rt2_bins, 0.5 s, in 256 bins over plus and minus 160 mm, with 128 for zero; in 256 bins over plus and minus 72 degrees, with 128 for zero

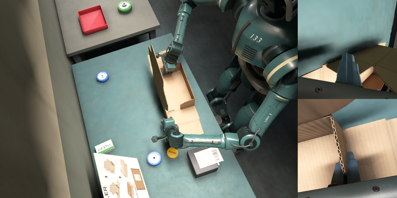R 428 -227 20, 39 -3 -92, -7 -100 0, 3. L 526 88 59, 8 -77 -63, -20 -64 75, 0. Base. Camera 636 627 1290, -6 -49 -87, -95 28 -10

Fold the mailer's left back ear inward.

0 128 128 128 128 128 128 246 88 116 129 154 102 135 252 128 128 128
